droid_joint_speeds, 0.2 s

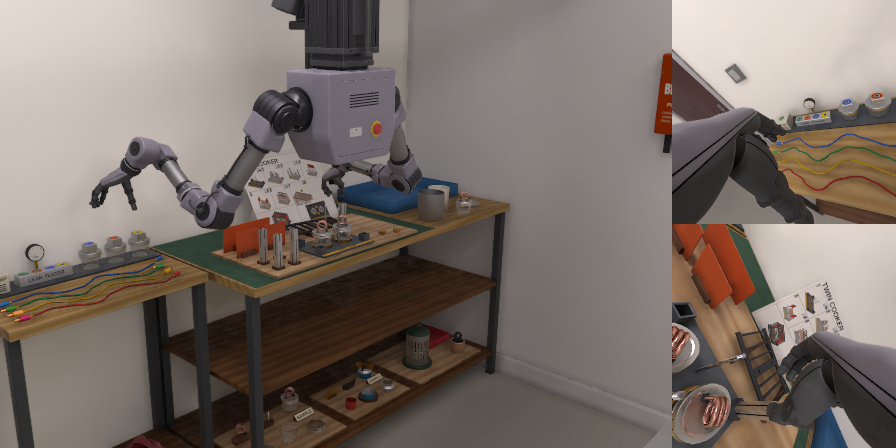R joints 2 33 98 19 -58 -16, 510 -502 210, 10 -39 -91, 97 26 0, 40, tips 15 20 125, 23 74 126, 5 74 125, -11 40 66, -27 38 59. L joints 22 19 100 0 -84 34, 578 428 327, 12 -3 -99, -83 -55 -9, 96, tips 15 12 123, 26 -105 124, 5 -106 125, -16 -106 122, -40 -102 103. Torso joints 769. Base. Camera -1442 1532 897, 66 -69 -28, -72 -69 0

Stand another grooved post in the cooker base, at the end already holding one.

[-0.26, 0.08, 0.56, 0.40, -0.14, -0.45, 0.59, 0.000, 0.000, 0.000, 0.000, 0.000, 0.000, 0.000, 0.000, 0.000, 0.000, 0.000, 0.000, 0.000, 0.000, 0.000, 0.00, 0.00, 0.00, 0.00, 0.00, 0.00, 0.00, 0.000, 0.000, 0.000, 0.000, 0.000, 0.000, 0.000, 0.000, 0.000, 0.000, 0.000, 0.000, 0.000, 0.000, 0.000, 0.000, 0.000, 0.000, 0.00]
